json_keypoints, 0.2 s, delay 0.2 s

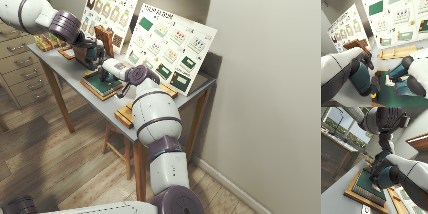R 653 240 45, -8 58 -81, -11 81 58, 0, tips 23 62 150, 35 69 156, 9 67 156. L 659 337 62, 0 -1 -100, -79 -62 0, 15, tips 24 -33 133, 26 -83 135, 8 -54 93. Base. Camera 369 -446 578, 48 54 -69, 78 -62 6
{"right": {"points": [662.0, 171.2, 142.3, 653.7, 232.2, 38.8, 651.5, 248.3, 50.4], "thumb": [22.6, 62.4, 149.9], "index": [35.5, 68.5, 155.7], "middle": [9.3, 67.3, 155.8]}, "left": {"points": [658.6, 338.2, 182.2, 645.3, 326.4, 62.2, 672.9, 348.2, 62.2], "thumb": [24.4, -33.2, 133.4], "index": [25.7, -83.4, 135.0], "middle": [8.4, -54.2, 92.7]}, "base": [0.0, 0.0, 0.000]}

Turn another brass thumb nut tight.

{"right": {"points": [662.4, 173.0, 135.6, 653.9, 233.3, 31.7, 651.7, 249.5, 43.2], "thumb": [21.4, 57.6, 151.7], "index": [33.1, 61.1, 153.1], "middle": [8.7, 61.5, 153.3]}, "left": {"points": [665.1, 339.4, 169.8, 653.7, 325.8, 49.8, 677.6, 351.8, 49.8], "thumb": [24.4, -33.1, 133.4], "index": [25.7, -83.6, 135.1], "middle": [8.2, -54.2, 93.6]}, "base": [0.1, 0.0, 0.000]}
